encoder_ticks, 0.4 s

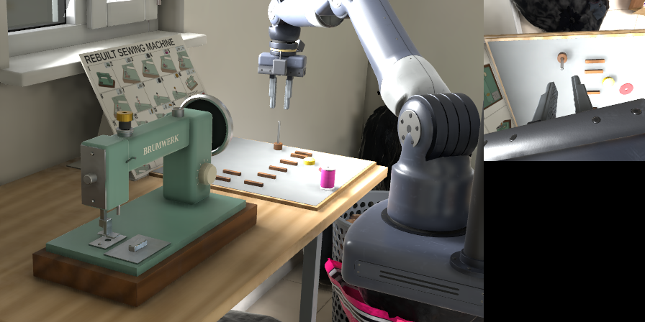R joints 41 62 35 1 84 34, 541 -409 131, -1 4 -100, -97 -25 0, 24. Torso joints 513. Base. Camera -222 1313 558, 43 -85 -29, -89 -46 4
2513,2757,2450,2064,3005,2439,24,513,0,0,2048

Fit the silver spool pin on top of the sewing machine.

2514,2777,2440,2049,2978,2439,24,513,0,0,2048
